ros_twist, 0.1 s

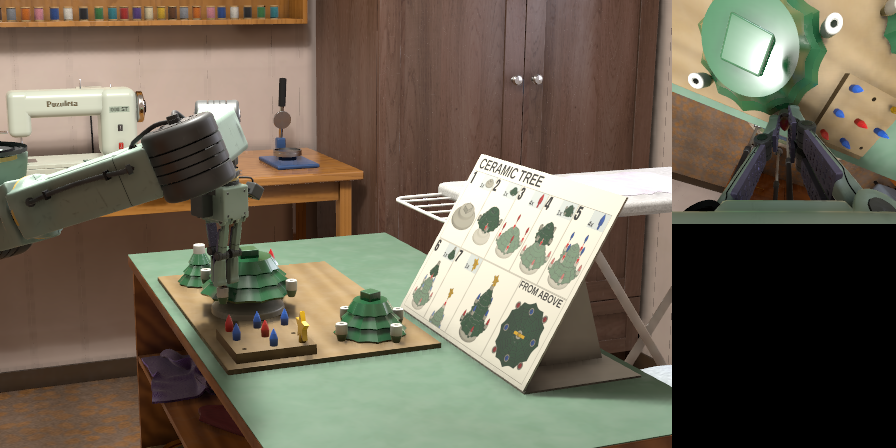R 594 62 95, 0 0 -100, 33 -94 0, 10. Base. Camera 61 -1482 535, 42 88 -22, 90 -43 0

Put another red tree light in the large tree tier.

twist: {linear: {x: 0.000, y: 0.000, z: 0.000}, angular: {x: 0.00, y: 0.00, z: 0.00}}
gripper: {position: 0.000}
cmd_vel: {linear: {x: 0.000, y: 0.000}, angular: {z: 0.00}}
